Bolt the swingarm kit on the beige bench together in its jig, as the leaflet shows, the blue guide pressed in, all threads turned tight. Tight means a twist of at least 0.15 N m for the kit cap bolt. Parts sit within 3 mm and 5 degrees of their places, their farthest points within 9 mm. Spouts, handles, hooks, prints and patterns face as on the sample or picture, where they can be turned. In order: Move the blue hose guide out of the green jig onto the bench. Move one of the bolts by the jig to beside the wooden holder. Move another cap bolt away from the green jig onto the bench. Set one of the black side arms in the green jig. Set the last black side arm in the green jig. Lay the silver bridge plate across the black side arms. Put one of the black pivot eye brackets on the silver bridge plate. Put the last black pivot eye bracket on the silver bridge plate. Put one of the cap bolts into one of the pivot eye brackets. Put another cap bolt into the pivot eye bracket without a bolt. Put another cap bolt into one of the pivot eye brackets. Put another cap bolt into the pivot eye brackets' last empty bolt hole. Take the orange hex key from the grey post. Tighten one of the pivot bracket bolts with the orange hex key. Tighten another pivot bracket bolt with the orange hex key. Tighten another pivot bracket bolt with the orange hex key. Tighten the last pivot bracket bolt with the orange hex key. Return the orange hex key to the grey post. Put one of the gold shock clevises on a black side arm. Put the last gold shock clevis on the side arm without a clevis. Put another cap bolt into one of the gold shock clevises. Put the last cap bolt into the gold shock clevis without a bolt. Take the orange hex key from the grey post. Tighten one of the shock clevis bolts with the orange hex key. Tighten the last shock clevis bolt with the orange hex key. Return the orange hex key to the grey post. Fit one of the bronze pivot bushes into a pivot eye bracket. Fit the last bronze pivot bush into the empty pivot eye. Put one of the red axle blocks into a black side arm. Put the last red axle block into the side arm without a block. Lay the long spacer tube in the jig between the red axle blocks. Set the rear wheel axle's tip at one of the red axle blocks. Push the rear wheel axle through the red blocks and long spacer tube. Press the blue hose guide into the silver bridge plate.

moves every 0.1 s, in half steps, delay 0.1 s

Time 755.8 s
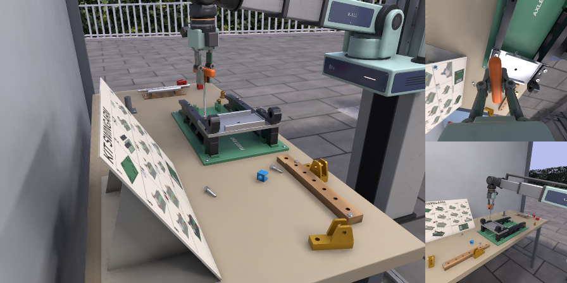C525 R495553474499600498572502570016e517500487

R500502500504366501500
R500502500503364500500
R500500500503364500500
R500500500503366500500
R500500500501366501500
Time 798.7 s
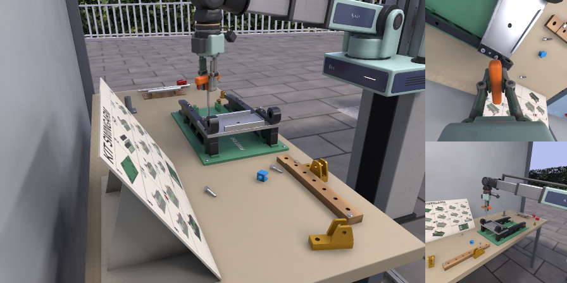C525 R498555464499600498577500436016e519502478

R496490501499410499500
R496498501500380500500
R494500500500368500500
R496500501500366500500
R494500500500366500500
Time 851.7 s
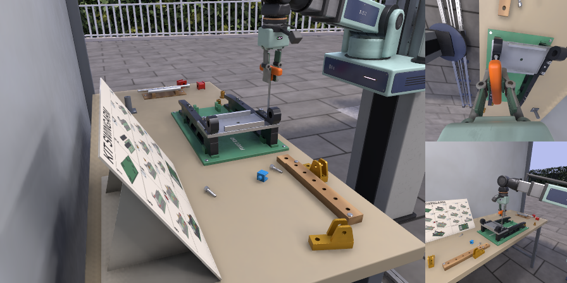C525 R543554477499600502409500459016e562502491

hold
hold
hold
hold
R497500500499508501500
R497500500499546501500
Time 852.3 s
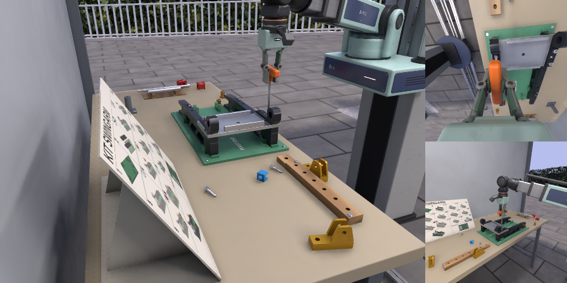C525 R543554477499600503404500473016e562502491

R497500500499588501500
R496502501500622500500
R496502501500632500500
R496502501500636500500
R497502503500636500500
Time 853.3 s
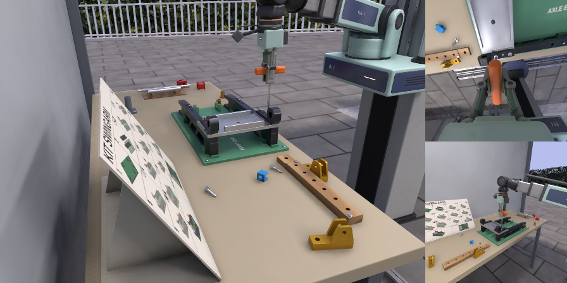C525 R541555478502600500491500600016e560503492

R501502504500636500500
R501502504499638499500
R503502503499638499500
R503502503499638499500
R504502501500636500500
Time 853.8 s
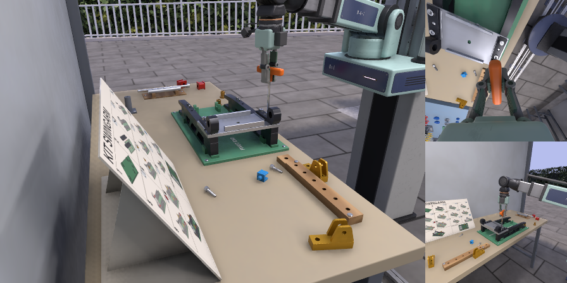C525 R542555479501600498580500560016e560503495

R506502500500636500500
R506502500500636500500
R506502500500638500500
R504502499499630499500
R504502499500592500500
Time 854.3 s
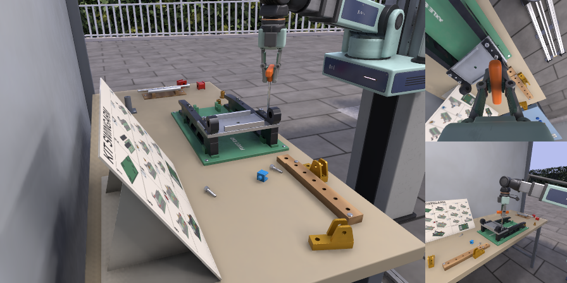C525 R543555479499600498596500472016e562503495

R501500499500548500500
hold
hold
hold
R500500500500488500500
R500498500500480500500
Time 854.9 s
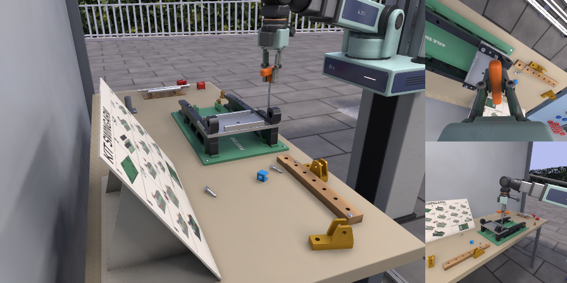C525 R543555479498600498577500436016e563503495

R500492500500480500500
R499486501500482500500
R499486501500452500500
R496492501500412500500
R496498501500380500500
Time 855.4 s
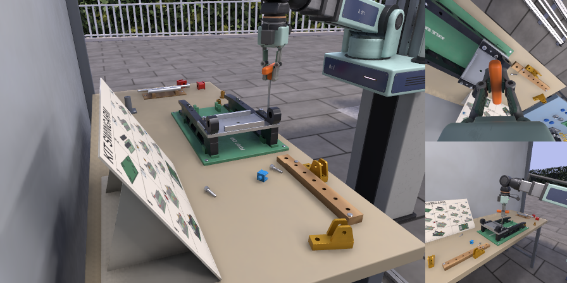C525 R543553479499600498587500450016e563501495

R494500500500368500500
R496500499500366500500
R496500499500366500500
R496500499500366500500
R497500497500366500500
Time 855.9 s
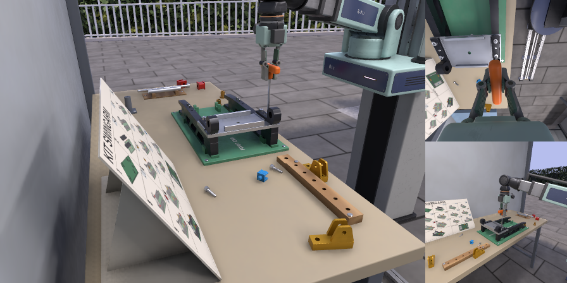C525 R542553479501600498591500541016e561501495

R497500497500366500500
R499502496500366500500
R499502496500366500500
R500500494500366500500
R500500494500366500500
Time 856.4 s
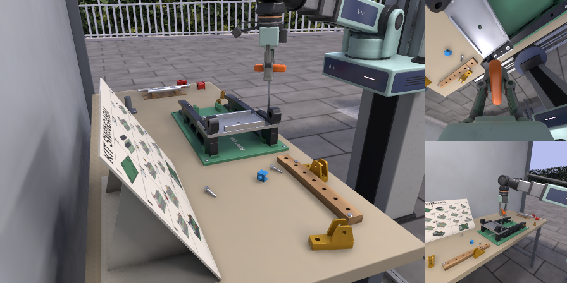C525 R541553478502600499514500599016e559501493

R501500496501366501500
R501500496501364501500
R504500496500364500500
R504500496500364500500
R504500499500366500500
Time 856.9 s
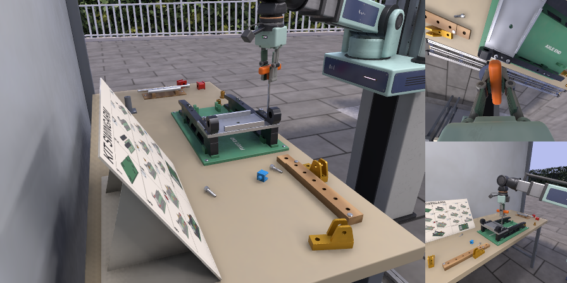C525 R542553477501600502424500565016e560501491

R506500500500366500500
R506500500500366500500
R504502501500366500500
R504502501500366500500
R503500503500366500500
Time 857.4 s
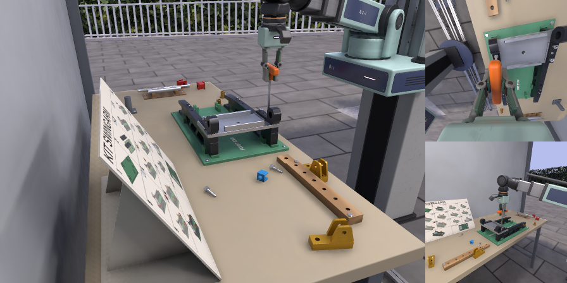C525 R543553477499600502404500470016e562502491

R504500504501366501500
R501500504500366500500
R501502504500372500500
R500502503500410500500
R501504501
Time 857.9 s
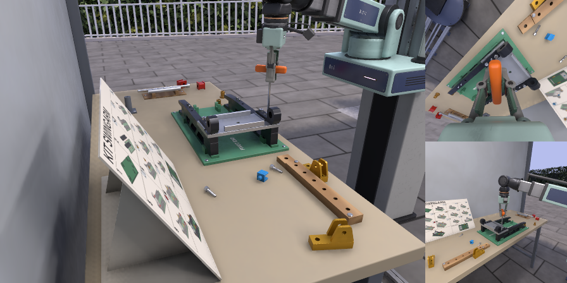C525 R543554478498600501473500404016e563502493

R500504500500496500500
R500506500500524500500
R499504499500562500500
R500504497500598500500
R499502496500624500500
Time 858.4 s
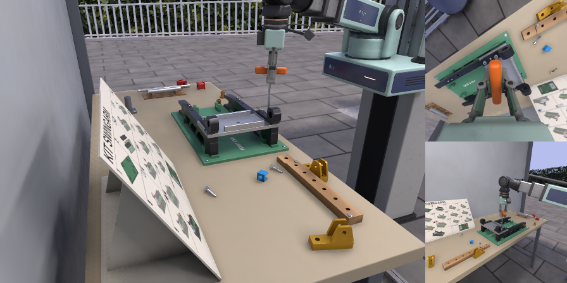C525 R543555478498600500478500402016e564503493

R496502496500632500500
R496502496500634500500
R494502497500634500500
R496502499500634500500
R496502499500634500500
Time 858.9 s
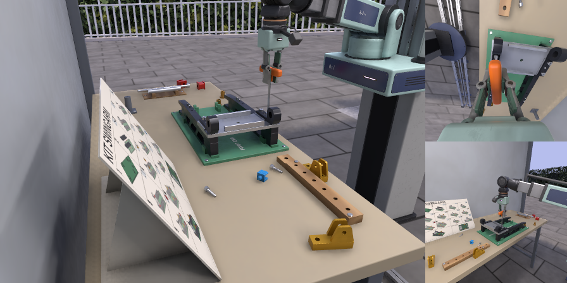C525 R543555477499600502412500452016e562503491

R496502501500634500500
R496502501500636500500
R496502501500636500500
R497502503500636500500
R497502503500634500500
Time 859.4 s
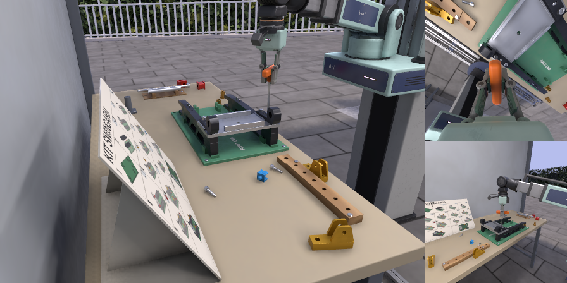C525 R542555477501600502418500558016e560503491

R499500504500634500500
R499502504500634500500
R500502506500634500500
R500502506500634500500
R501502504500634500500
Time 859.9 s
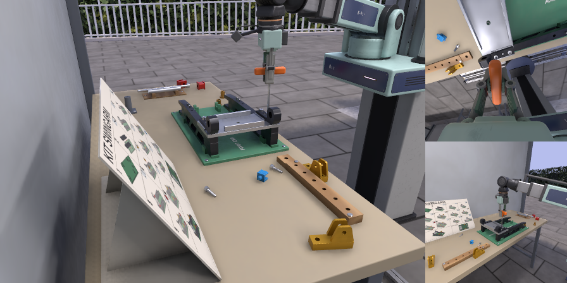C525 R541555478502600500505500600016e559503493

R501502504500636500500
R503502503500636500500
R503502503500634500500
R504502501500634500500
R504502501500634500500
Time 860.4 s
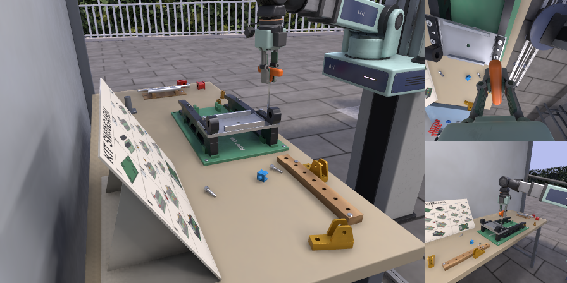C525 R542555479501600498587500549016e560503495

R506502500500636500500
R504502499500634500500
R504502499500628500500
R503500500500590500500
hold
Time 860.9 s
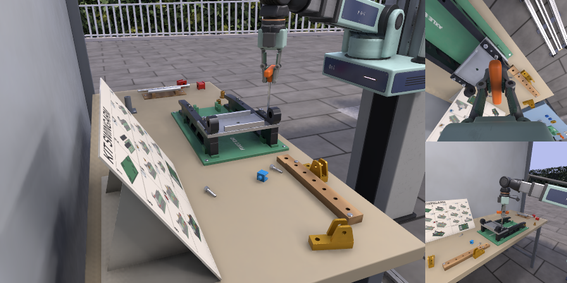C525 R543555479499600498593500462016e563503495

R500500500500514500500
hold
hold
R500500500500488500500
R500498500500480500500
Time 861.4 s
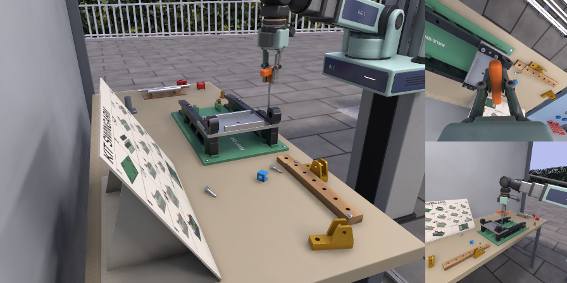C525 R543555479499600498577500436016e563503495

R500492500500480500500
R500486500500482500500
R499486501500452500500
R496492501500412500500
R496498501500380500500
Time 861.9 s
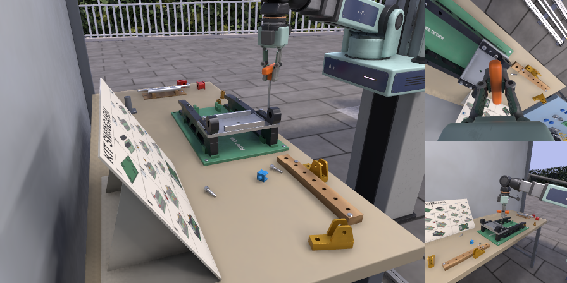C525 R543553479499600498587500450016e563502495

R494500500500370500500
R496500499500366500500
R496500499500366500500
R496500499500366500500
R497500497500366500500
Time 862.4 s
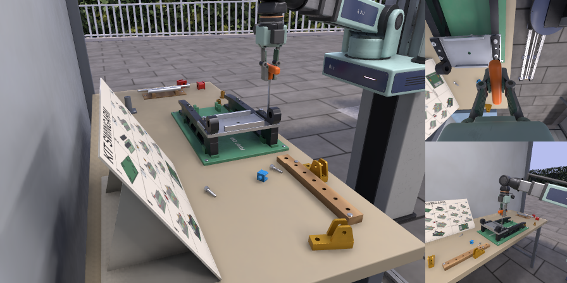C525 R542553479501600498591500541016e561501495

R497500497500366500500
R499502496500366500500
R499502496500366500500
R500500494500366500500
R500500494500364500500
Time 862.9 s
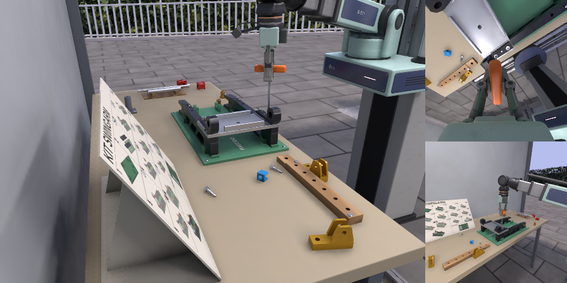C525 R541553478502600500515500599016e559502493

R501500496500364500500
R501500496500366500500
R504500496500366500500
R504500496500366500500
R506500497500364500500
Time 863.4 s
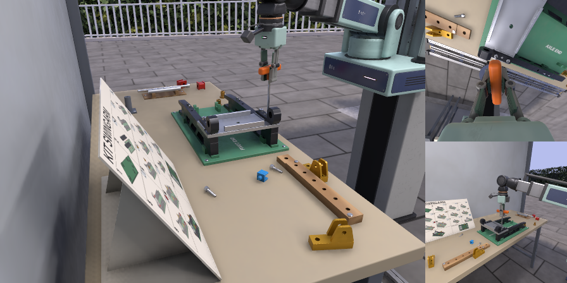C525 R541553477502600501431500572016e560502492

R504500499500366500500
R504500501500366500500
R504500501500366500500
R506502503500366500500
R506502503500366500500
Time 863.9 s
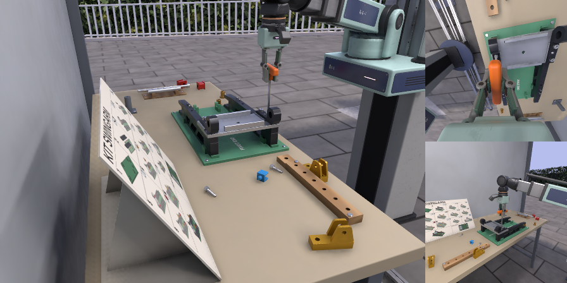C525 R542554477500600502404500471016e562502491

R504500504500366500500
R501500504499364501500
R501500504500372500500
R500502503500410500500
R499504501
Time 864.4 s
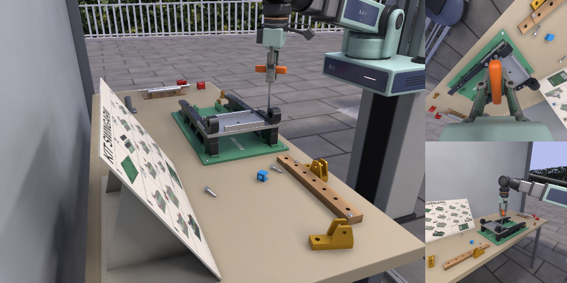C525 R543554478498600500473500404016e564502493

R500506500500496500500
R500506500500524500500
R500504497500564500500
R499502496500598500500
R499502496500622500500
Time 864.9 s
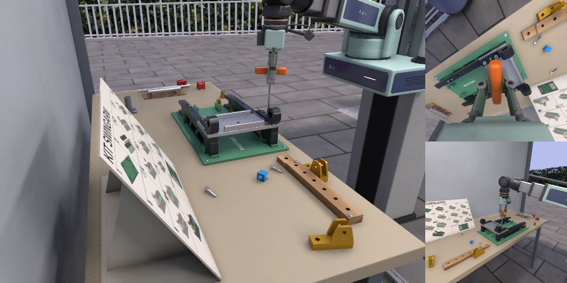C525 R543555478498600500478500402016e564503493

R497502497500632500500
R497502497500634500500
R496502499500634500500
R496502499500634500500
R496502499500636500500
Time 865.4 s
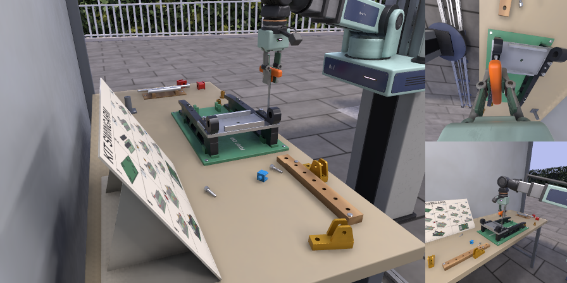C525 R543555477499600502408500461016e562503491

R494502500500636500500
R496502501500634500500
R496500501500634500500
R497500503500634500500
R497500503500634500500
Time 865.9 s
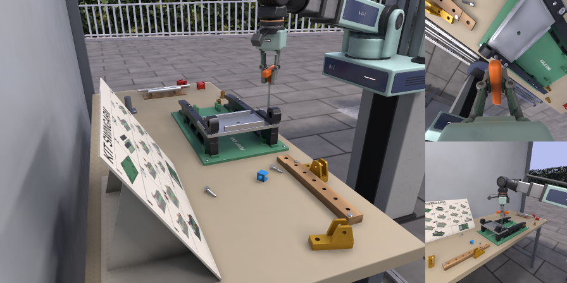C525 R542555477501600502418500557016e560503491

R499500504500634500500
R499500504500634500500
R500502506500636500500
R500500506500636500500
R501500504500634500500
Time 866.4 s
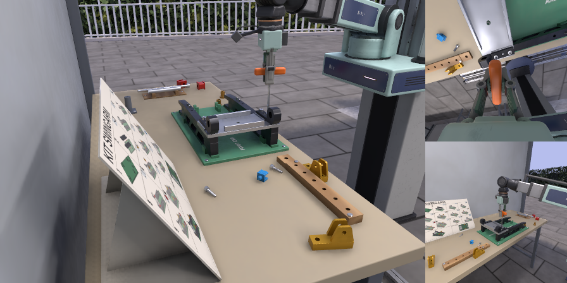C525 R541555478502600500504500600016e559503493

R501502504500634500500
R503502503500634500500
R503502503500634500500
R504502501500634500500
R504502501500634500500
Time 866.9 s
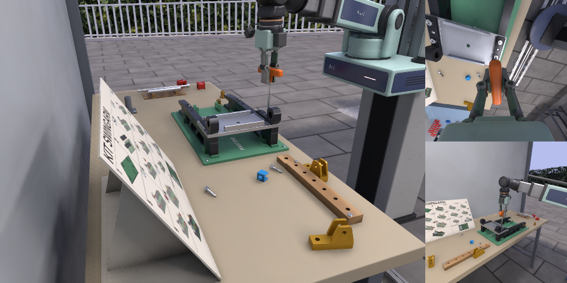C525 R542555479501600498587500550016e561503495

R506502500500636500500
R504502499500636500500
R504500499500628500500
R503500500500590500500
hold
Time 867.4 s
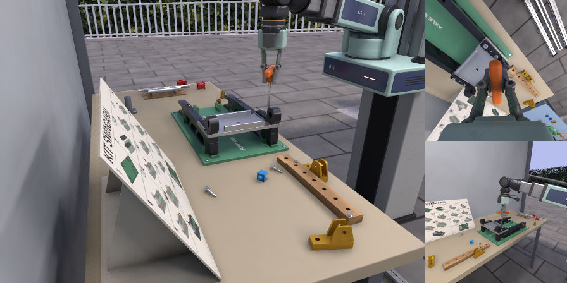C525 R543555479499600498593500462016e563503495

R500500500500514500500
hold
hold
R500500500500490500500
R500498500500480500500
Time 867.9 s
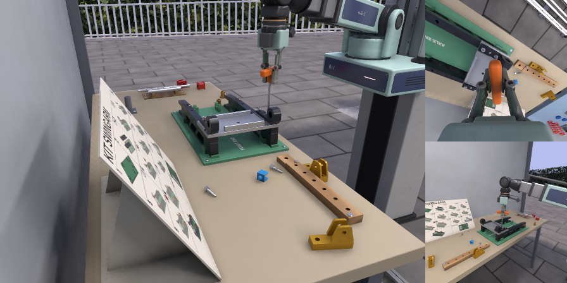C525 R543555479499600498577500437016e563503495

R500492500500480500500
R500486500500482500500
R499486501500452500500
R496492501500412500500
R496498501500380500500
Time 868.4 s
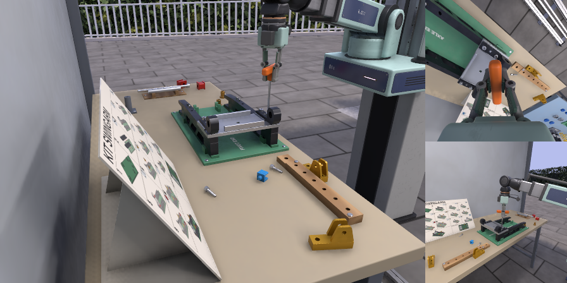C525 R543554479499600498587500450016e563502495

R494500500500370500500
R496500499500366500500
R496500499500366500500
R496500499500366500500
R497500497500366500500
